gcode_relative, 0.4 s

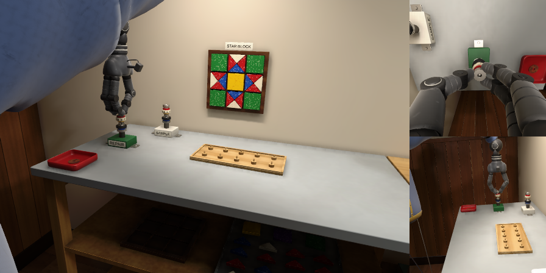R 625 335 127, 0 1 -100, -95 -30 0, 10, tips 0 -17 176, 15 16 178, -15 16 177. Camera 105 -457 331, 74 60 -31, 64 -77 3

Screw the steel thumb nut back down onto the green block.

G91 G1 X-0.1 Y-1.9 Z-0.2 A-0.4 B0.4 C-42.2 S0.0
